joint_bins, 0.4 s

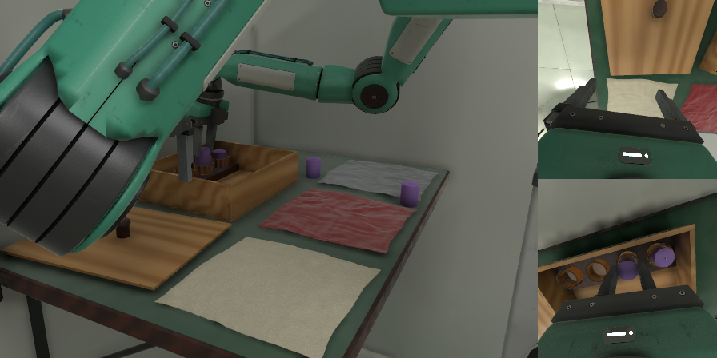R joints 31 11 -27 75 18 -88 22, 670 -176 84, 18 0 -98, 1 -100 0, 37. L joints 17 41 -42 123 43 -103 53, 407 217 151, 0 0 -100, 0 -100 0, 110. Torso joints 785. Base. Camera -95 666 371, 53 -79 -31, -83 -56 1

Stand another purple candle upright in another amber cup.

127 127 127 120 127 136 127 82 128 128 128 128 128 128 128 255 128 128 128 128
